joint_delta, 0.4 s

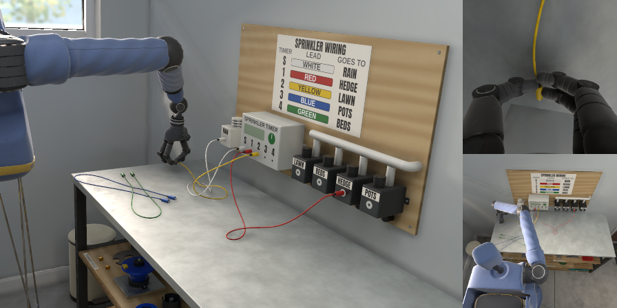R joints 93 -14 -120 56 -60 21 -24, 846 293 908, -1 9 -100, -99 -15 0, 0, tips 0 -14 158, 15 3 159, -15 13 160. Torso joints 805. Base. Camera -160 -1661 1583, 53 80 -27, 84 -54 6

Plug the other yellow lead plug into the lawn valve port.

R515504510511489506502499t500508495i500495497m500491495 B500500500
